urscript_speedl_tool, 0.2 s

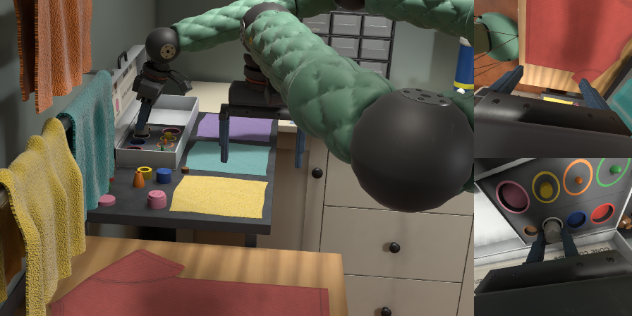R -214 636 1839, -26 97 3, -10 0 -100, 31. L 59 456 1171, 0 100 0, -99 0 10, 110. Base. Camera 708, 2 37 93, 100 -4 0

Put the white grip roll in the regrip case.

speedl(in_tool([-0.007, 0.007, 0.003, 0.00, 0.00, 0.00]), a=5) # right
rq_move(189) # right
speedl(in_tool([0.000, 0.000, 0.000, 0.00, 0.00, 0.00]), a=5) # left
rq_move(0) # left
set_base([0.000, 0.000, 0.00])
